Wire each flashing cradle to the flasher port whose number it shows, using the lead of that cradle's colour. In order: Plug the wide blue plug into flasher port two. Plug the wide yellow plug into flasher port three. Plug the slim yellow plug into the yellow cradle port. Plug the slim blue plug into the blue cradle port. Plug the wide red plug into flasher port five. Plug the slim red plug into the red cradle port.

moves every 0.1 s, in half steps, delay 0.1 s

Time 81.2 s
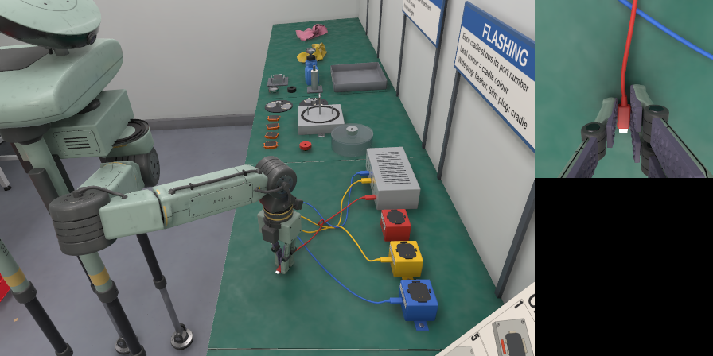C534 R494675418500600500582500442012e413603380

R500504500
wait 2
R500502500501500502494
R500498500501500502494
R500492500500500500494
R500484500
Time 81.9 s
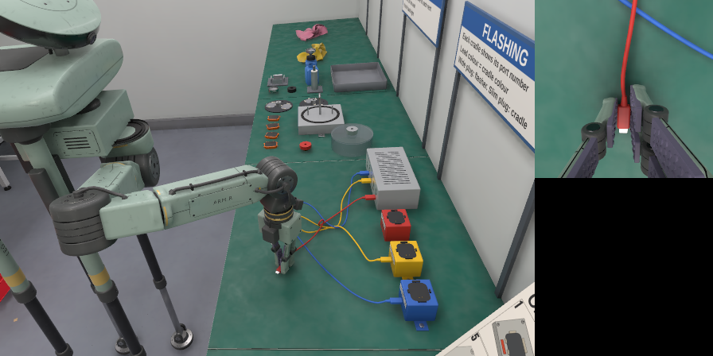C534 R494675418499600500582501442011e413603380

R500474500
R500470500
R504476502497494497500
R508482506492486491500
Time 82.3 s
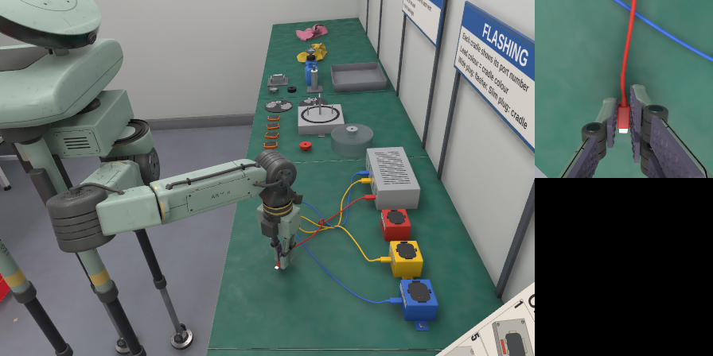C534 R494670418500600500582500443011e412601381

R516480513486476483500
R524474516482464476500e494502500
R531472521478452471500e494520492
R535474523476446468500e492518494
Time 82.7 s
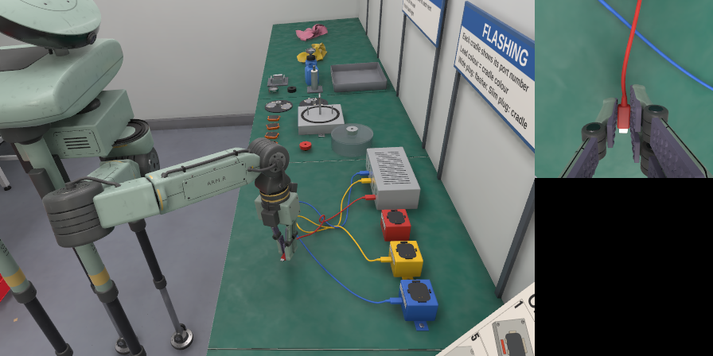C534 R498665421515598490591483463011e411602380

R539480525474440472500
R542488525472438476500
R545496525473436483500
R546498524474434491500e520504502
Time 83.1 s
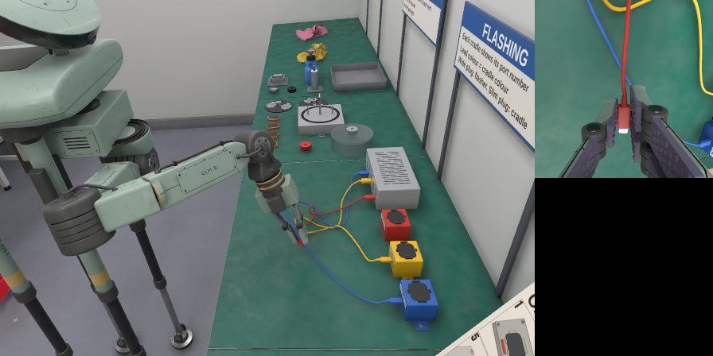C534 R507661426539590484592462510011e413604380

R547500525475436498500e531496506
R549500524473438502500e542494509
R550500526475440508500e553496513
R551500523478444511500e555494516
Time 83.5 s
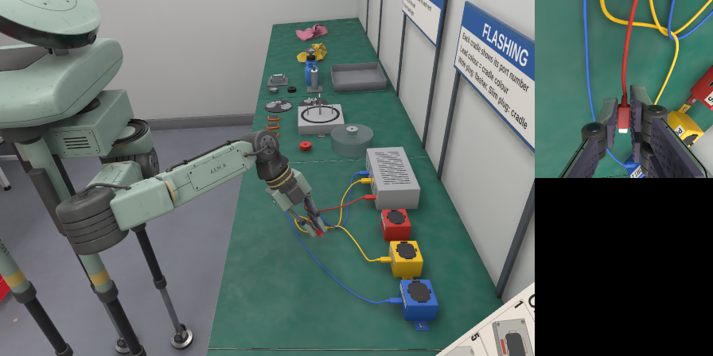C534 R517661431547588487576468557011e421603381

R552498524480446517500
R552500524485446523500
R551504523489448530500
R549506521493448535500
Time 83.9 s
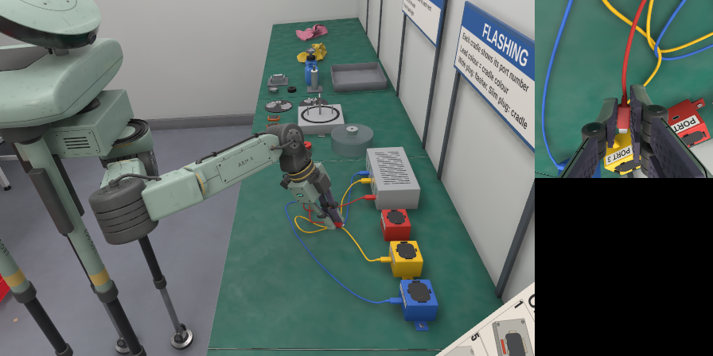C534 R528661437537593493549486586011e436603386

R549508521495448538500
R548512520497450539500
R548518517497458534500e590516558
R546524511498470525500e573516553
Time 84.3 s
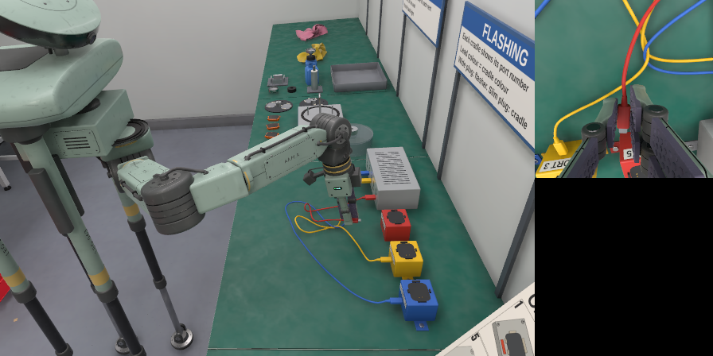C534 R539664441511599500517498599011e456607397

R539526506499480514500e555520540
R533526501498490507500e532518526
R523522499
R514512498
